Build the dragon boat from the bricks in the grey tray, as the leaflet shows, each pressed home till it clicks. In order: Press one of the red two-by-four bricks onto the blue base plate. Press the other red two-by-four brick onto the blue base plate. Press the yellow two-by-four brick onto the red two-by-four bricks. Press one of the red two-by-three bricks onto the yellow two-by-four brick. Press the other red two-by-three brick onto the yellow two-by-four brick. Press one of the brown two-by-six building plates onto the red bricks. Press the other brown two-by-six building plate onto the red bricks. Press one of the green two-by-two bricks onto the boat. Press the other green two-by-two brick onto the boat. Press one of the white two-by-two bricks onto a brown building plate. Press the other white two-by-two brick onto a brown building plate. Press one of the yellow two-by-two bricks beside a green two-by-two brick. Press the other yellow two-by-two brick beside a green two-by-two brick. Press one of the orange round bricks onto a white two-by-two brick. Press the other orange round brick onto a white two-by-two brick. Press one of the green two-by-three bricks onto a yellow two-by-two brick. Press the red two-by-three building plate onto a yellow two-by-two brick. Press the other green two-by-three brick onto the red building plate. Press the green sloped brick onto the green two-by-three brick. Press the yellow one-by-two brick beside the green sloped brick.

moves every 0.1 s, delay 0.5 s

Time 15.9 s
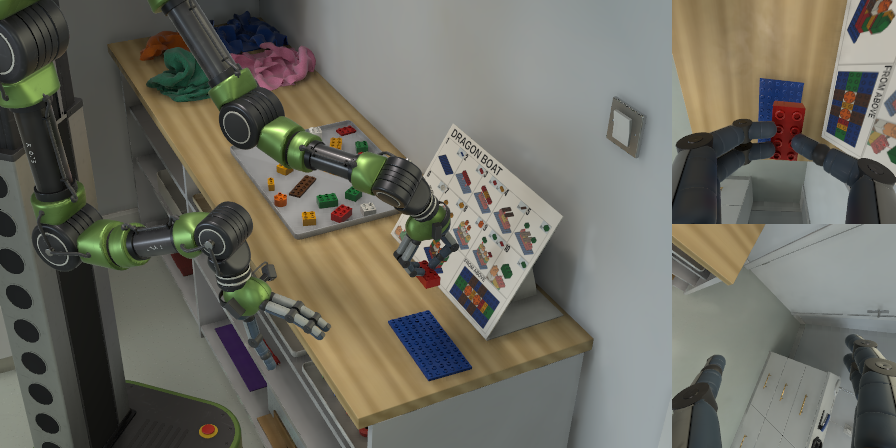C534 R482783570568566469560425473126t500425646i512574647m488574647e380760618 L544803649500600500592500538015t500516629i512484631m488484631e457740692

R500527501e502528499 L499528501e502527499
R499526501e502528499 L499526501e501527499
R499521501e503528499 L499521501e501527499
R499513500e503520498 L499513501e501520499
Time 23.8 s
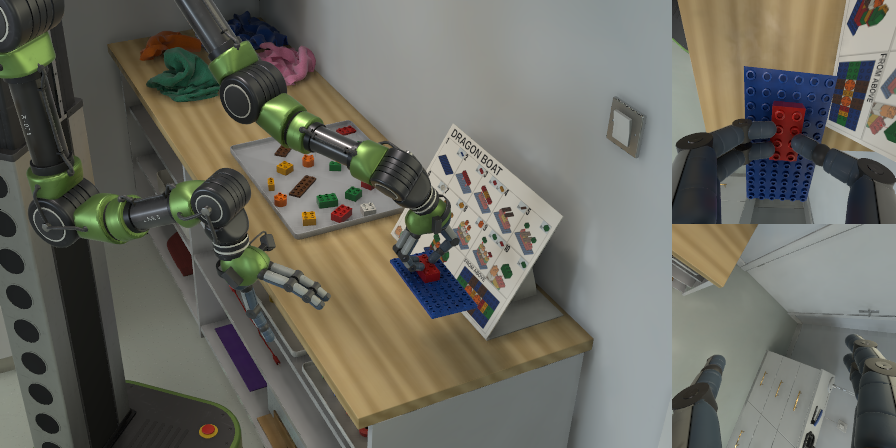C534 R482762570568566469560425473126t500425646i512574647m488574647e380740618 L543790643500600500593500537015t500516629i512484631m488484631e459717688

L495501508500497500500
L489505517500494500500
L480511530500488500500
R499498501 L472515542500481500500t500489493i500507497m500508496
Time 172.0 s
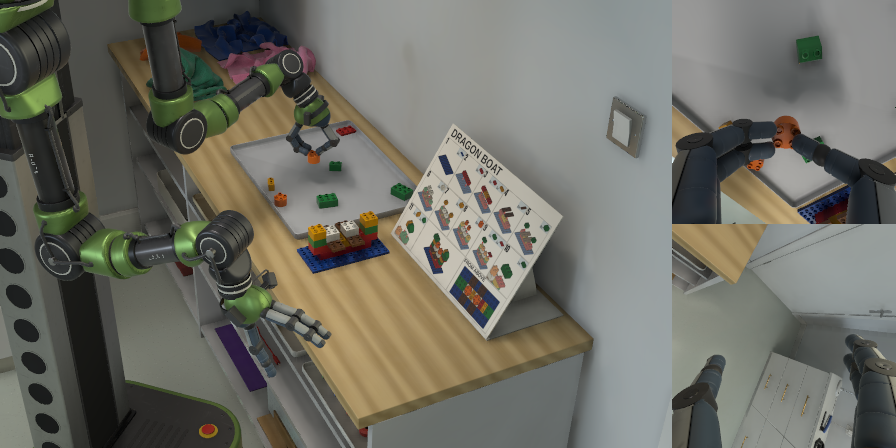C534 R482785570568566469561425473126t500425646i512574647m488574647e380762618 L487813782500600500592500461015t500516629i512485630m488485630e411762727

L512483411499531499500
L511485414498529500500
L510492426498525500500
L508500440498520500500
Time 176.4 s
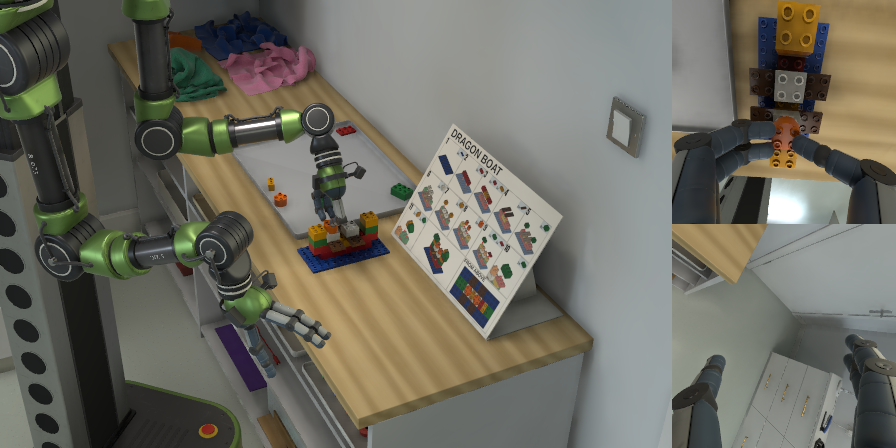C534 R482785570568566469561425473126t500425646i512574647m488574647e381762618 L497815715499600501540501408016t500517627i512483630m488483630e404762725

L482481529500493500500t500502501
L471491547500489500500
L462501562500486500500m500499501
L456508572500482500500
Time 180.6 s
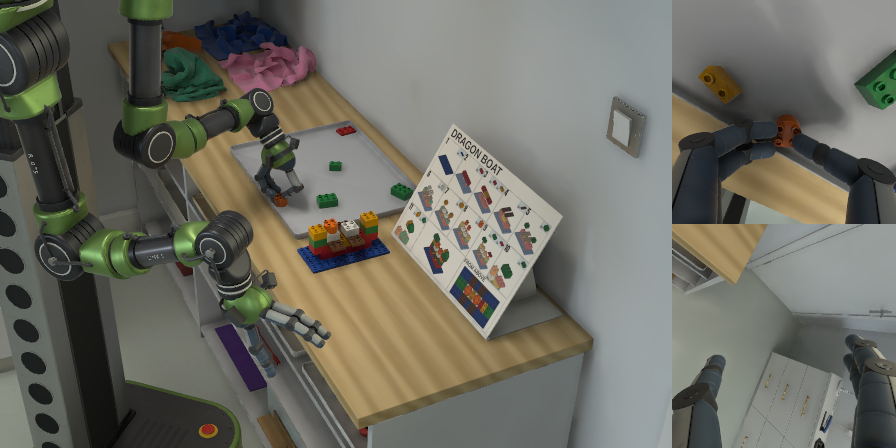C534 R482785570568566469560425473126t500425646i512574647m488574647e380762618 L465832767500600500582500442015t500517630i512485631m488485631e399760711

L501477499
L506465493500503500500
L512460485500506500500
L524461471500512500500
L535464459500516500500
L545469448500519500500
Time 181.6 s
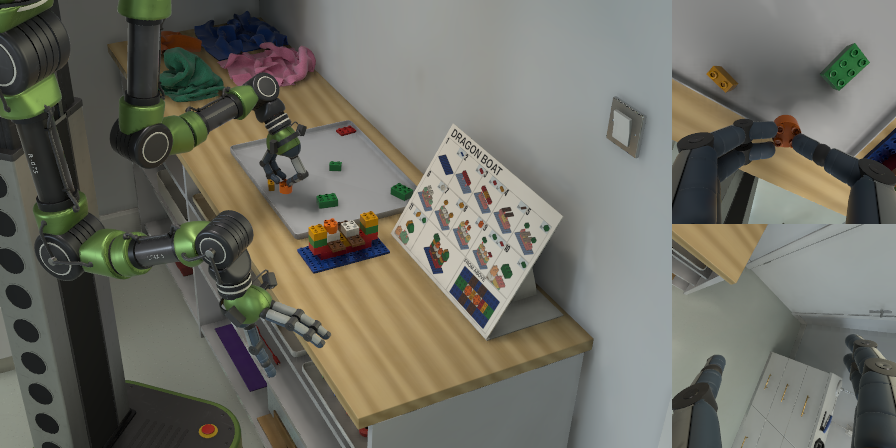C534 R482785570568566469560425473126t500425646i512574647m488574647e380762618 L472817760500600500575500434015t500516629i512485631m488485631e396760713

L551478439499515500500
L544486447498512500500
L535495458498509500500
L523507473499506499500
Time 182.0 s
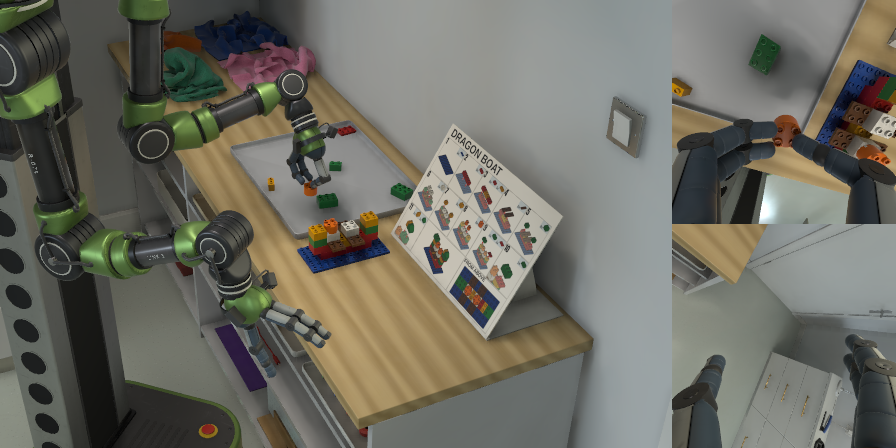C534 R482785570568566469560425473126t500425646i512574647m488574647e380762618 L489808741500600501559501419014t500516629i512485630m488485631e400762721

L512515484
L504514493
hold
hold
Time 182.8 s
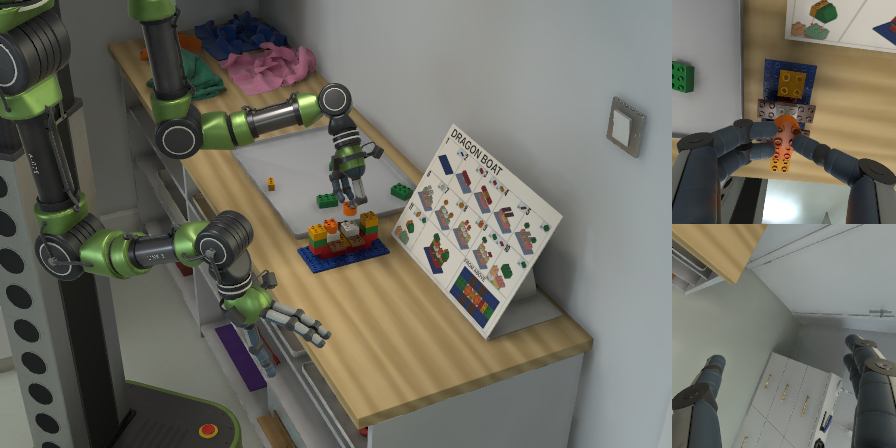C534 R482785570568566469560425473126t500425646i512574647m488574647e380762618 L507807720500600500544500410015t500516629i512485630m488485631e414762726

L500515501496500498500
L499514501
L499510500
L499506500
hold
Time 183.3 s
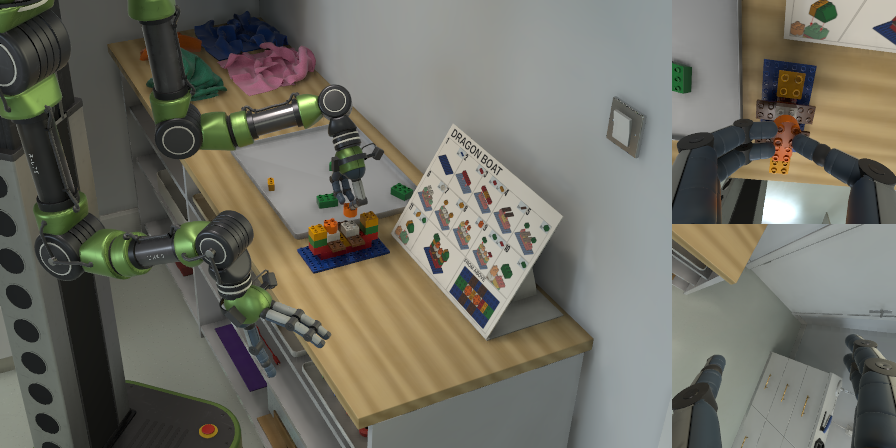C534 R482785570568566469561425473126t500425646i512574647m488574647e380762618 L508808720501600499544499410015t500516629i512485630m488485631e414762726

hold
L499500500
hold
hold
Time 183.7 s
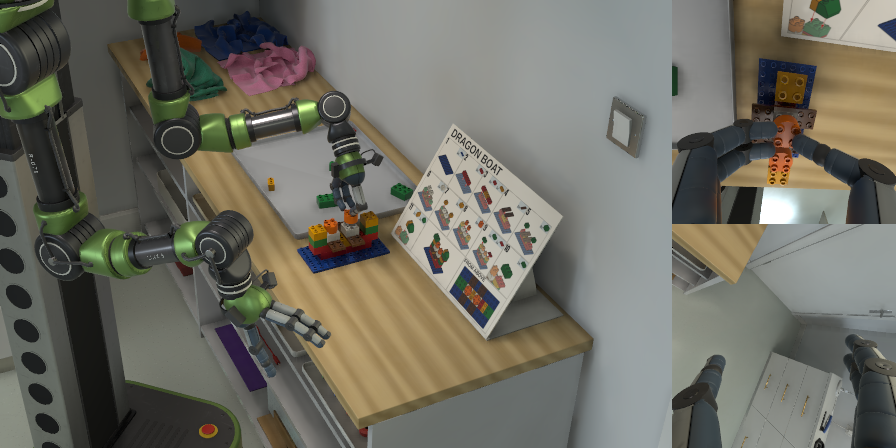C534 R482785570568566469560425473126t500425646i512574647m488574647e380762618 L508812720502600496544495410015t500516629i512485630m488485631e413762726

L498500500
hold
L498501500
L498502500
L499503500
L499503500
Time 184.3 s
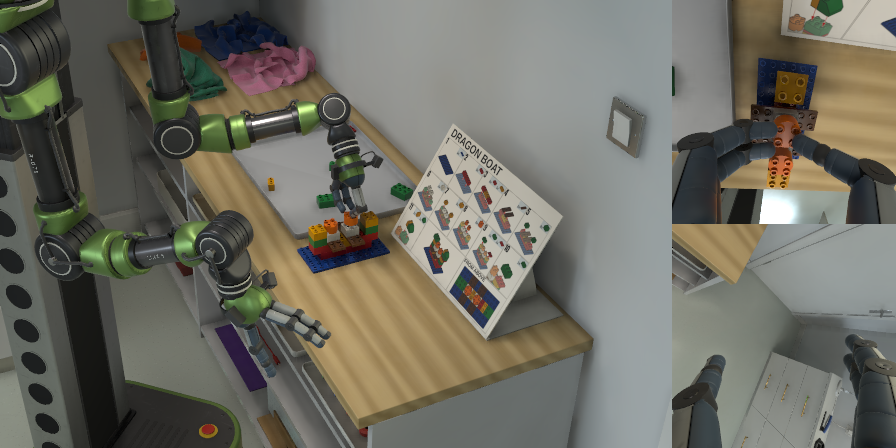C534 R482785570568566469560425473126t500425646i512574647m488574647e380762618 L508813720502600496543495410015t500516629i512485630m488485631e413762726

L499503500
L499504500
L498507501
L497510501500500501500
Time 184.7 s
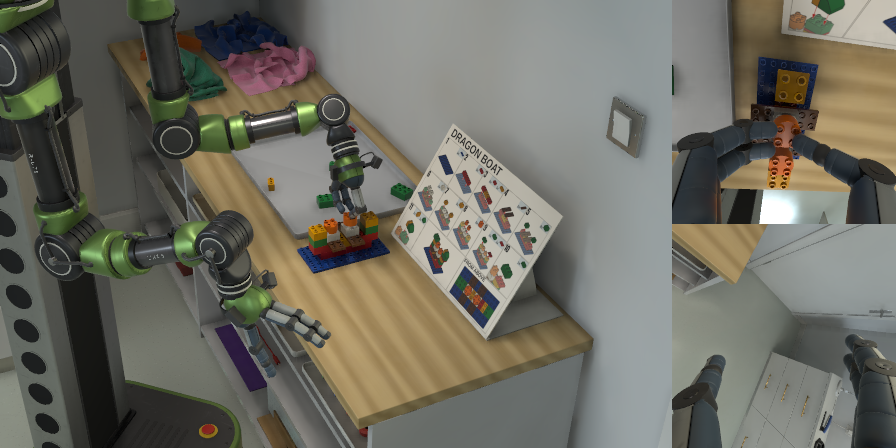C534 R482785570568566469560425473126t500425646i512574647m488574647e380762618 L507814720502600496544495410015t500516629i512485630m488485631e413762726

L497512501
L497512501
hold
L497510501
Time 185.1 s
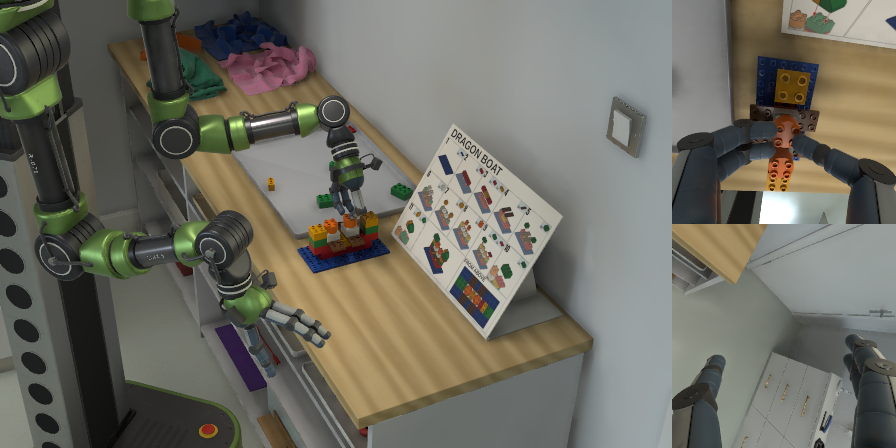C534 R482785570568566469560425473126t500425646i512574647m488574647e380762618 L507814720502600496544495410015t500517629i512485630m488485631e413762726

hold
hold
L498504500t500496499i500503500m500503500
L499499500500500500500t500499500i500501500m500501500
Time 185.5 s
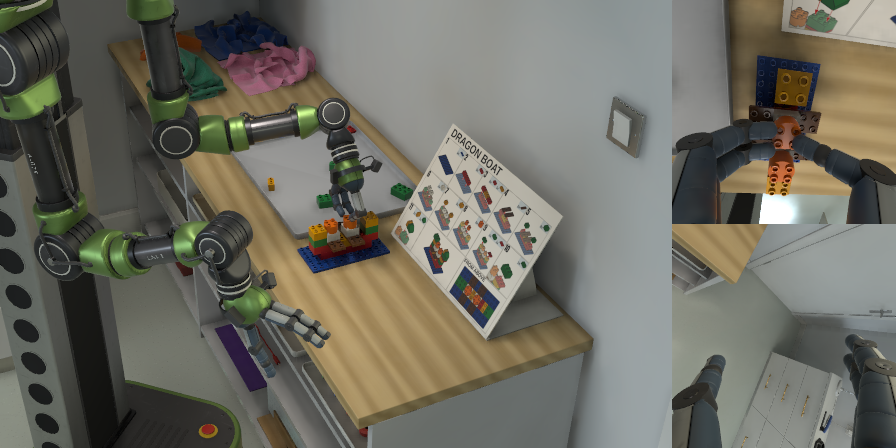C534 R481785570568566469560425473126t500425646i512574647m488574647e380762618 L507816720502600496544495410015t500517628i512485629m488485630e413762726

L499496500t500501500i500499500m500499500
L499494500t500502500i500498500m500498500
L499491500t500504500i500496500m500496500
L499488500i500495500m500496500
L498482502t500503501i500496501m500496501
L498477506500499500500
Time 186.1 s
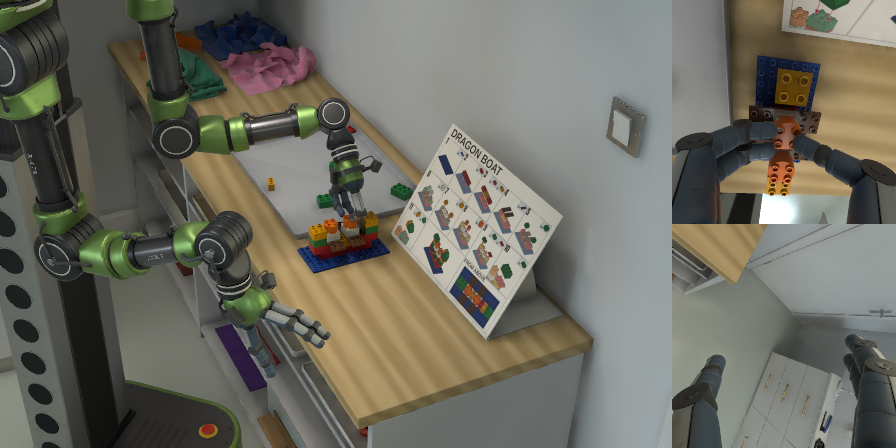C534 R482785570568566469561425473126t500425646i512574647m488574647e380762618 L507816720502600496544495410015t500517628i512485629m488485630e413762726

L495477519
L492483534501500500500
L487494555501505501500
L484504572502510501500t500501500i500499500
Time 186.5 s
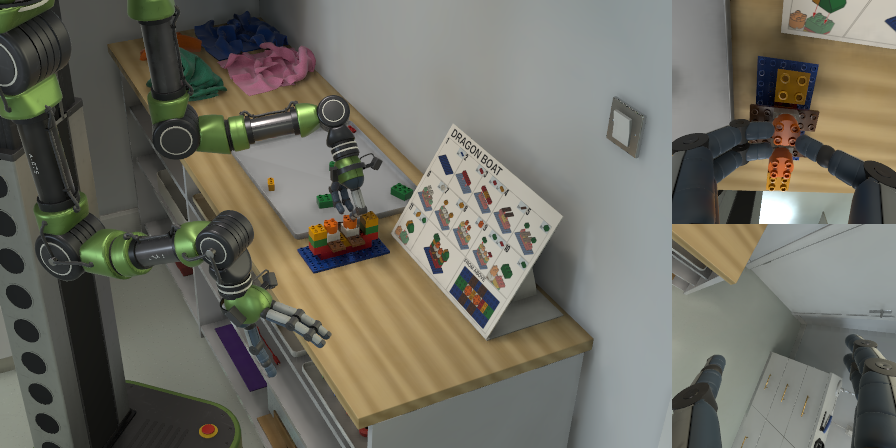C534 R482785570568566469560425473126t500425646i512574647m488574647e380762618 L507813720502600496544495410023t500520628i512481629m488481630e413762726

L481511585503515501500
L480515588503517501500
L481519581503515501500
L484523567502510502500
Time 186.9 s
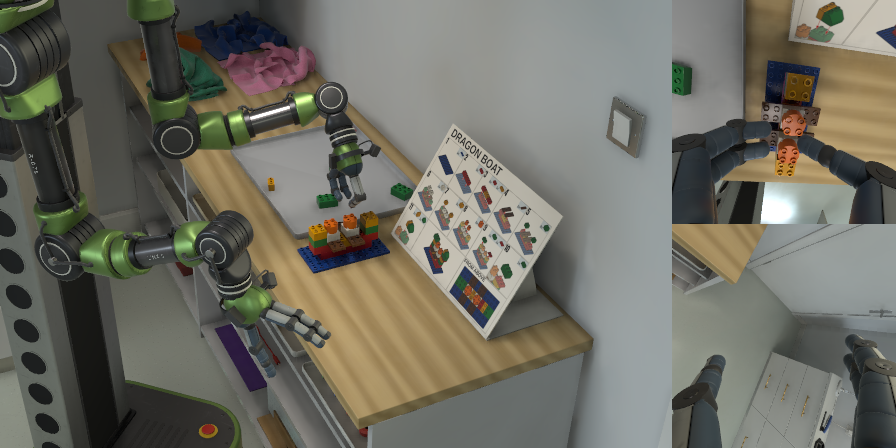C534 R482785570568566469561425473126t500425646i512574647m488574647e380762618 L506807726503600496544495410025t500522629i512480630m488479631e413762726

L488527546
L493527527
L496520512
L498510504501500500500
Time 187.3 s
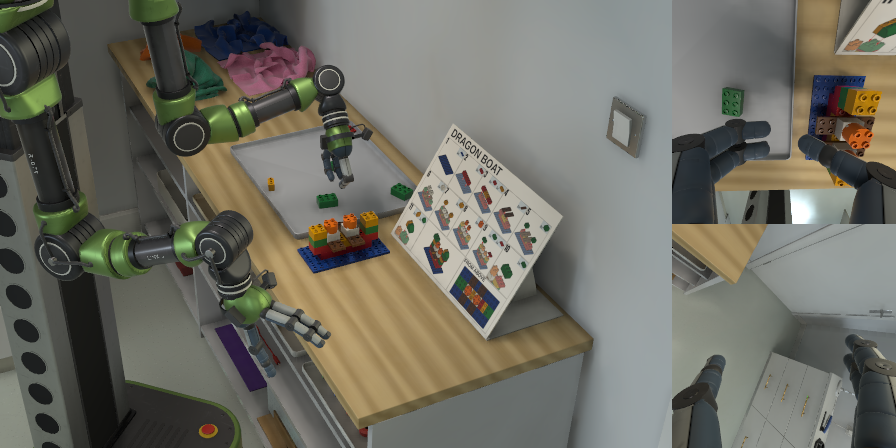C534 R482785570568566469560425473126t500425646i512574647m488574647e380762618 L501809749502600498532497405026t500522629i512479630m488479631e417762729

hold
L499500500
hold
hold
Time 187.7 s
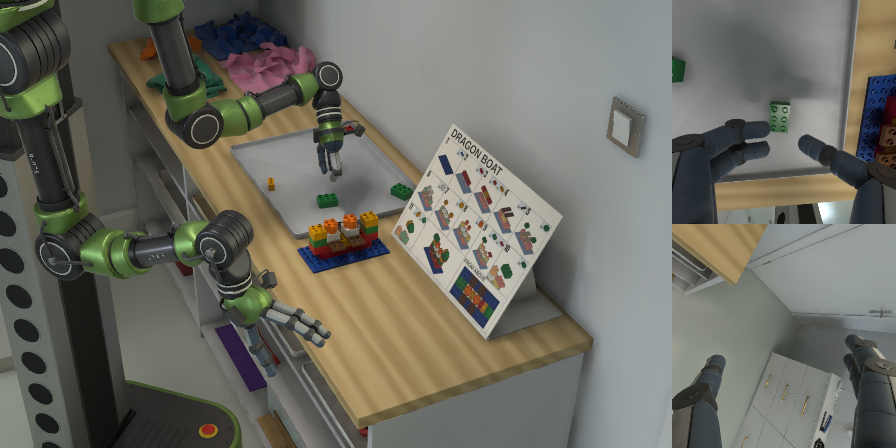C534 R482785570568566469561425473126t500425646i512574647m488574647e380762618 L497818767500600499524499403027t500522629i512479630m488479631e422761734

L499505499
L499512499
L499520499
L499526500500499500500
L499526500
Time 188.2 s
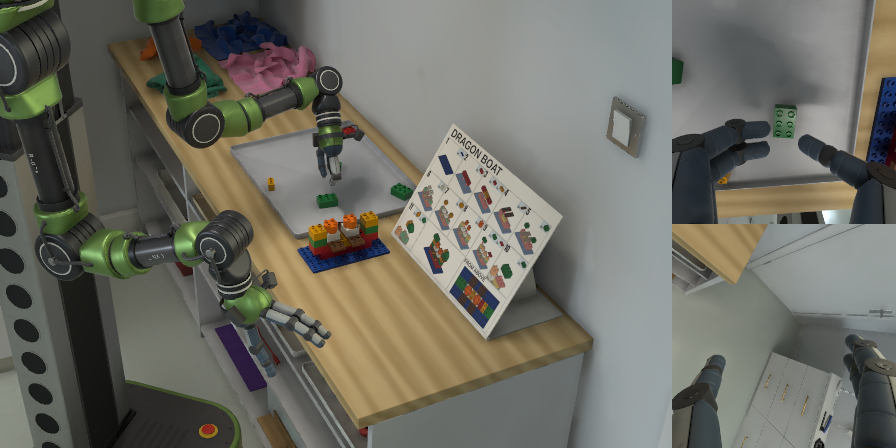C534 R482785570568566469560425473126t500425646i512574647m488574647e380762618 L497820768500600499524499403027t500522629i512479630m488479631e422761735

L499522500
L499514500
hold
hold
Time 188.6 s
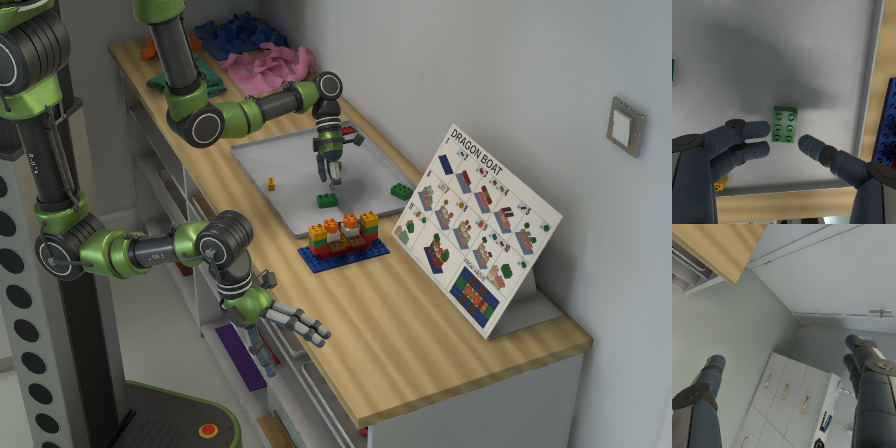C534 R482785570568566469561425473126t500425646i512574647m488574647e380762618 L496826767500600499524499403027t500522629i512479630m488479631e423761735

hold
hold
Lt500495500i500505500m500505500
hold
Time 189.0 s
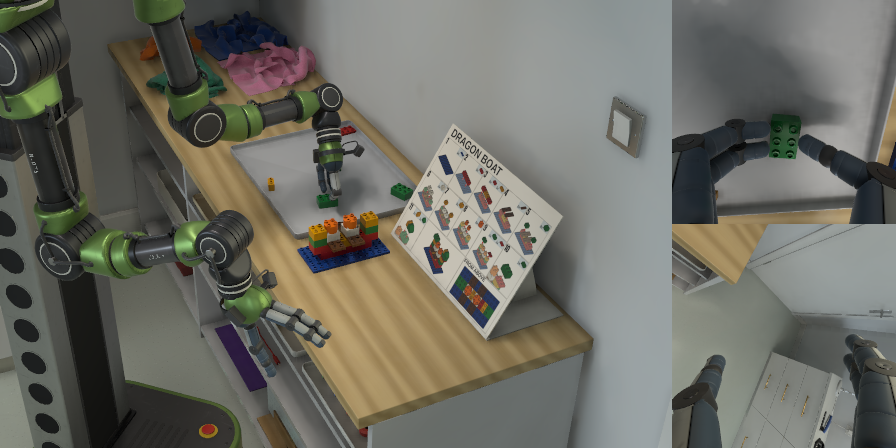C534 R482785570568566469561425473126t500425646i512574647m488574647e380762618 L496832768500600499525499403027t500522629i512479630m488479631e423761735

Lm500505500
Lt500495500i500505500m500505500
Li500505500m500505500
Lt500495500i500505500m500505500
Lt500499499i500501499m500501499
Lt500496497i500502498m500503497
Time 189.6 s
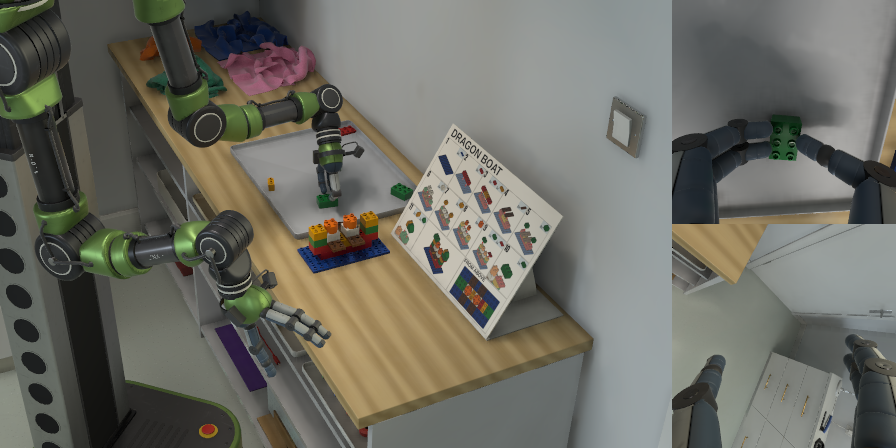C534 R482785570568566469561425473126t500425646i512574647m488574647e380762618 L496832768500600499525499403019t500518629i512483630m488483631e423761735

Lt500494496i500504497m500504497
Lm500505497
hold
hold
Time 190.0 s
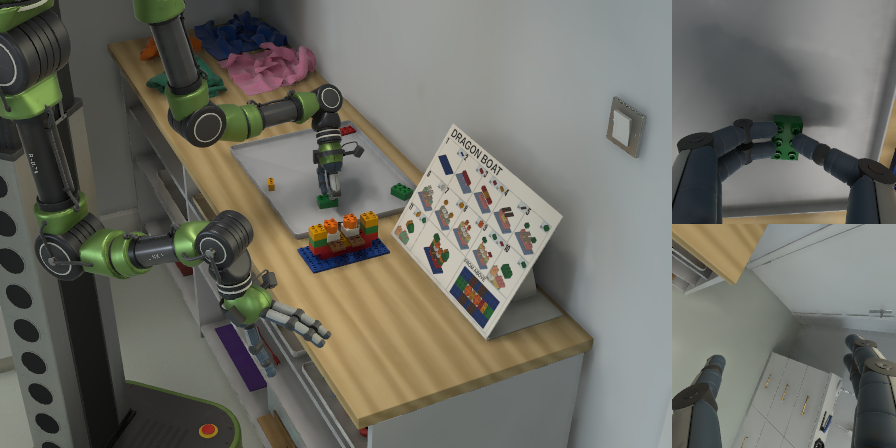C534 R482785570568566469560425473126t500425646i512574647m488574647e380762618 L496832768500600499525499403014t500517630i512485631m488485632e423761735

L499487499
L498475497
L497461488500498500500
L495455475500496500500
L492454454500493500500
L490457435500490500500
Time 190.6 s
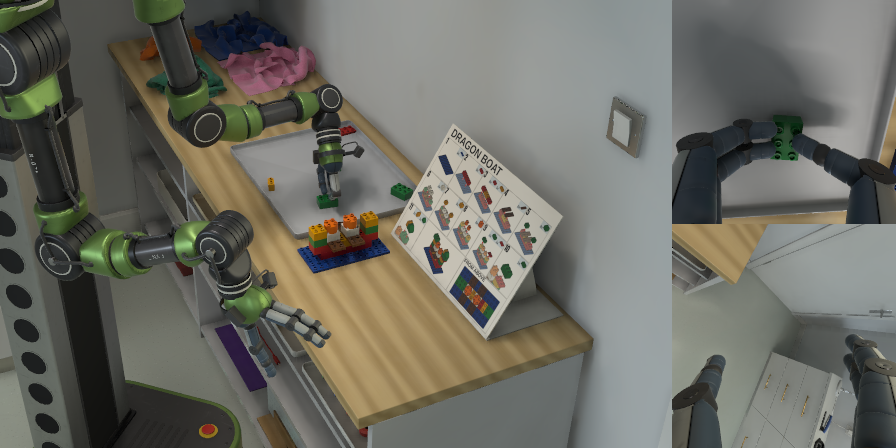C534 R482785570568566469560425473126t500425646i512574647m488574647e380762618 L496832768500600499525499403015t500517629i512485631m488485631e423761735

L488460421500488500500
L487463414499487500500
L486464413499489500500
L486467415
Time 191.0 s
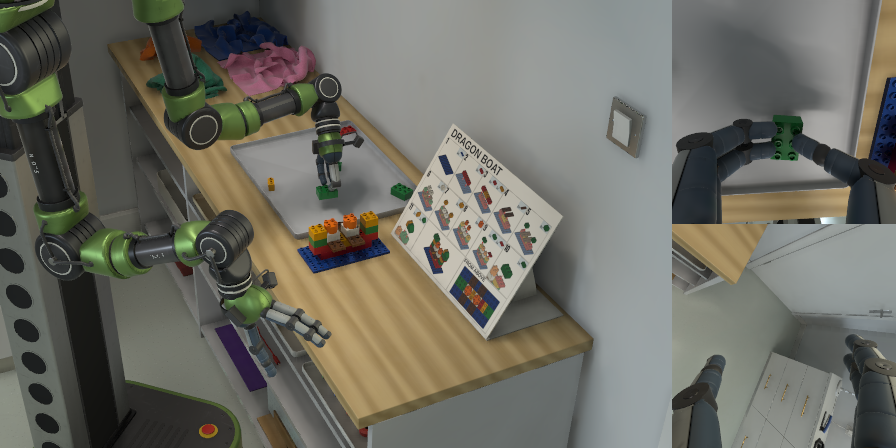C534 R482785570568566469561425473126t500425646i512574647m488574647e380762618 L496822765500600500526500404015t500517629i512485630m488485631e420761733

L488476426
L490488440499501499500
L493503460499503499500
L495513476
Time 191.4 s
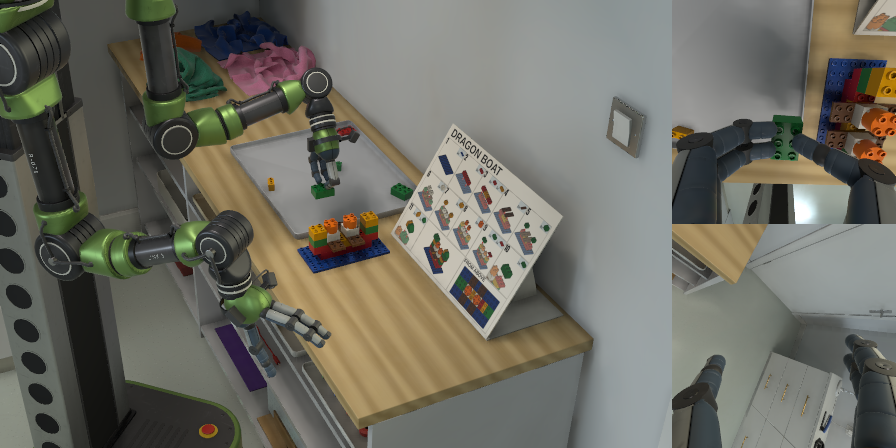C534 R482785570568566469560425473126t500425646i512574647m488574647e380762618 L493807739500600501539501408015t500517629i512485630m488485631e404762724

L497513489499502500500
L499509496
hold
hold
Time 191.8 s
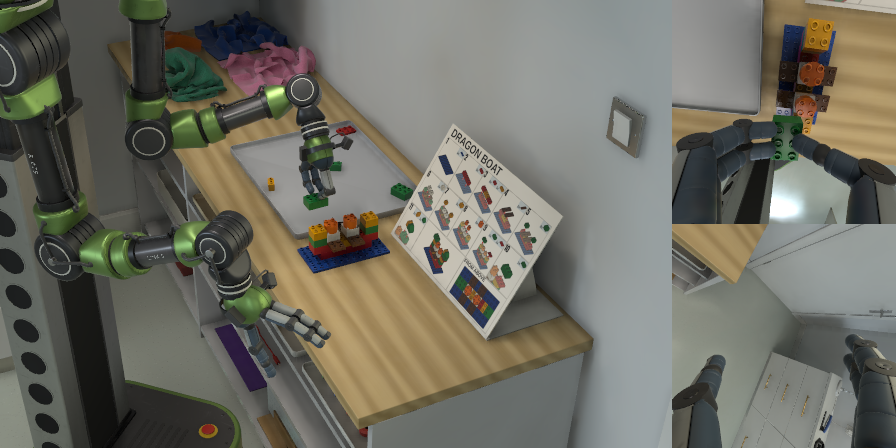C534 R482785570568566469560425473126t500425646i512574647m488574647e380762618 L490800718500600501543501410015t500517629i512485630m488485631e398762724

hold
L499499500
L499502500
L499508500499501500500
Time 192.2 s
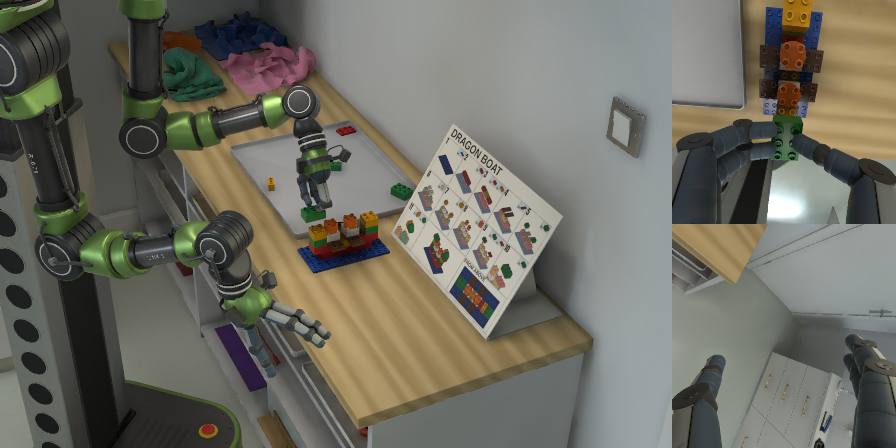C534 R482785570568566469560425473126t500425646i512574647m488574647e380762618 L489804711500600500540500408015t500517629i512485630m488485631e396761725

L500513500
L500514500
L501512500
L500508500
hold
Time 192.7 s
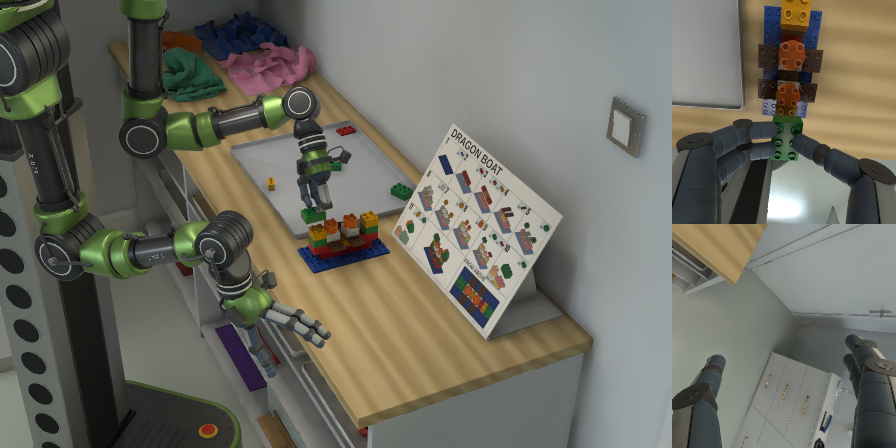C534 R482785570568566469560425473126t500425646i512574647m488574647e380762618 L489804711500600500540500408015t500517629i512485630m488485631e396761725

hold
hold
hold
hold
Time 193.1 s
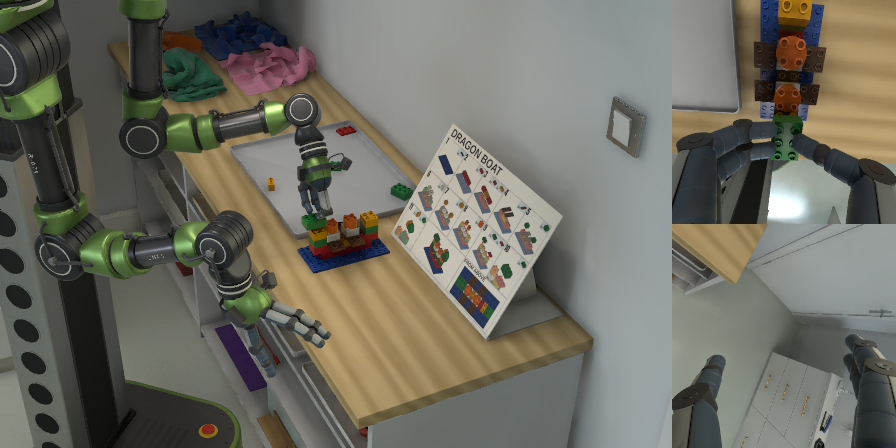C534 R482785570568566469561425473126t500425646i512574647m488574647e380762618 L489809711500600499539499408015t500517629i512485630m488485631e397761725

hold
L499501501
hold
L499503501
L499503501
L499503501
hold
L500501500
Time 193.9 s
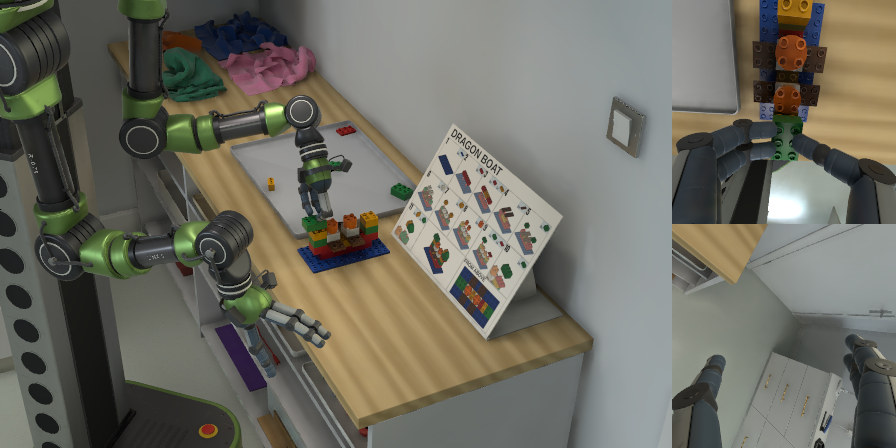C534 R482785570568566469560425473126t500425646i512574647m488574647e380762618 L489810711500600499539499408015t500517629i512485630m488485631e396761725

L500500500
hold
L500500501
L500502501
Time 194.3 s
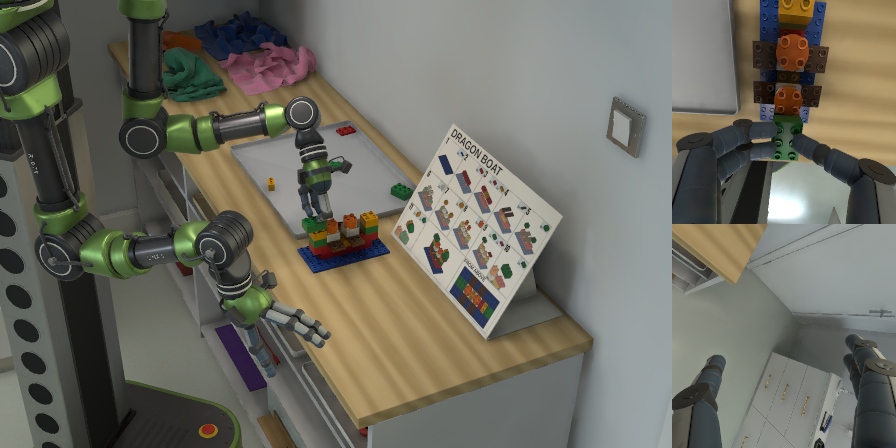C534 R482785570568566469560425473126t500425646i512574647m488574647e380762618 L489811712500600499539499408015t500517629i512485630m488485631e396761725

L499503501
L499507501501500500500
L498510501501500501500
L498512501
L498512502m500504499
